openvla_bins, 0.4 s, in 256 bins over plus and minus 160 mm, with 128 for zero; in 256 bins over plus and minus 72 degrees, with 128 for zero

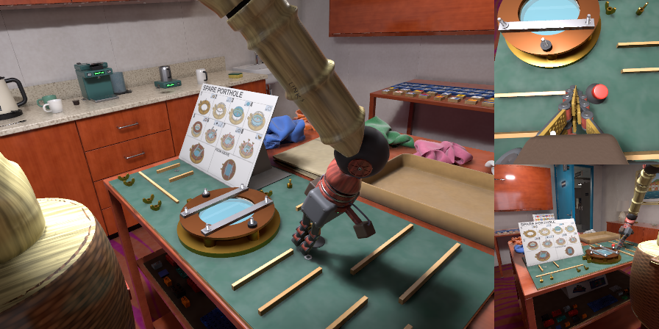R 121 168 721, -21 68 71, 79 -31 53, 0. Base. Camera 487, -8 -91 -40

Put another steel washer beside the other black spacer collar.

136 132 119 127 128 128 0 128 128 128
